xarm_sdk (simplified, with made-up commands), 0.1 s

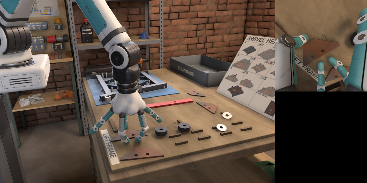R 409 -360 27, 1 2 -100, -1 -100 -2, 62, tips 0 -63 147, 112 -36 129, 17 24 146, -15 21 146, -113 -37 129. Base. Camera 258 -982 394, 26 91 -33, 96 -29 -4
arm.set_servo_cartesian([408.5, -359.8, 26.6, -178.7, -0.5, -0.8])
arm.set_gripper_position(334)
arm.move_thumb(0.0, -62.7, 146.8)
arm.move_index(112.4, -36.4, 129.4)
arm.move_middle(17.0, 23.7, 146.2)
arm.move_ring(-14.7, 20.8, 146.1)
arm.move_little(-113.1, -36.9, 128.9)
base.move(0.0, 0.0, 0.0)

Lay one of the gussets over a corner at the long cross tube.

arm.set_servo_cartesian([406.1, -356.1, 20.7, -177.6, 0.1, -0.9])
arm.set_gripper_position(316)
arm.move_thumb(0.0, -62.6, 147.0)
arm.move_index(111.9, -35.8, 129.8)
arm.move_middle(15.8, 20.8, 147.1)
arm.move_ring(-14.7, 20.0, 146.5)
arm.move_little(-112.8, -37.1, 129.3)
